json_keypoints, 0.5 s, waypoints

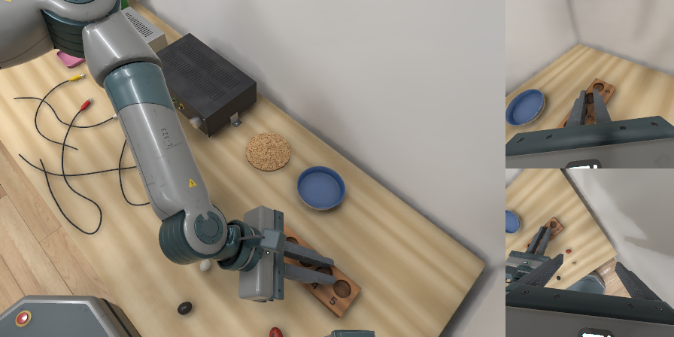R 722 31 225, 0 0 -100, 0 -100 0, 128. L 768 228 34, 77 -3 -64, -3 -100 0, 17. Camera 653 92 611, -2 50 -86, 100 1 -1
{"right": {"points": [722.4, 31.1, 345.0, 722.3, 104.9, 224.9, 722.1, -43.1, 225.2]}, "left": {"points": [675.9, 231.1, 111.2, 767.2, 209.5, 34.1, 768.3, 246.4, 34.0]}}

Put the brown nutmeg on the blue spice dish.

{"right": {"points": [722.5, 31.0, 345.0, 722.5, 104.8, 224.9, 722.3, -43.2, 225.1]}, "left": {"points": [677.5, 231.1, 117.2, 768.5, 209.9, 39.9, 769.7, 245.8, 39.7]}}
